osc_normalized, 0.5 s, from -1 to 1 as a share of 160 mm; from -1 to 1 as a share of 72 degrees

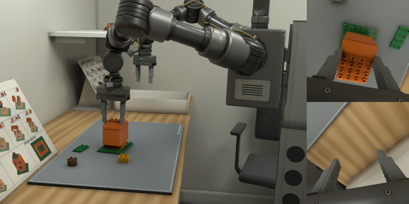R 589 -210 977, 0 0 -100, 95 -32 0, 67. L 508 304 906, 0 0 -100, 100 8 0, 56. Base. Camera -65 1488 1242, 33 -92 -20, -94 -34 2

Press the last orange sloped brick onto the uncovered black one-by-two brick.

[0.000, 0.000, 0.000, 0.000, 0.000, 0.000, -0.21, -0.005, 0.003, -0.072, -0.015, -0.002, -0.001, 0.15, 0.000, 0.000, 0.000]
